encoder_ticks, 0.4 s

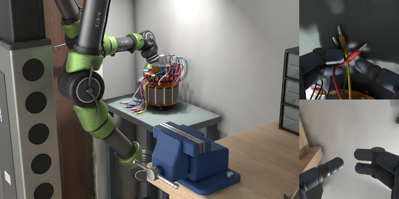R joints 4 -22 62 -141 -57 66, 391 -283 -2, 100 7 0, -7 100 1, 14, tips 0 -16 130, 12 15 131, -12 15 131. L joints 13 19 66 -156 72 -37, 559 291 12, -31 -8 -95, 88 -40 -25, 15, tips 0 16 128, 12 -16 130, -12 -16 130. Torso joints 665. Base. Camera -619 -1354 672, 55 77 -32, 81 -59 -1
2098,1794,2755,444,1402,2804,14,0,-16,130,12,15,131,-12,15,131,2201,2267,2803,273,2864,1623,15,0,16,128,12,-16,130,-12,-16,130,665,0,0,2048

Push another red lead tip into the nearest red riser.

2098,1794,2755,443,1402,2804,14,0,-16,130,12,15,131,-12,15,131,2201,2267,2802,273,2862,1623,4,0,11,130,12,-10,131,-12,-10,131,665,0,0,2048
